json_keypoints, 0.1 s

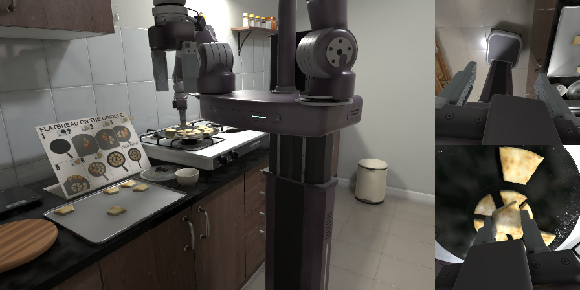R -140 -662 193, -3 -2 -100, -62 -79 3, 42. L 349 5 425, 0 0 -100, 0 -100 0, 94. Base. Camera 709 532 464, -64 -72 -26, -74 67 -4
{"right": {"points": [-136.7, -659.6, 312.5, -120.9, -637.6, 191.6, -158.8, -686.1, 193.5]}, "left": {"points": [348.9, 5.4, 545.4, 348.8, -51.6, 425.4, 348.8, 62.4, 425.5]}, "base": [0.0, 0.0, 0.000]}

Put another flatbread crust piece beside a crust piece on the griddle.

{"right": {"points": [-177.4, -678.0, 311.5, -167.7, -664.9, 189.2, -205.8, -708.2, 195.3]}, "left": {"points": [348.8, 5.3, 545.4, 348.7, -51.6, 425.4, 348.7, 62.4, 425.5]}}
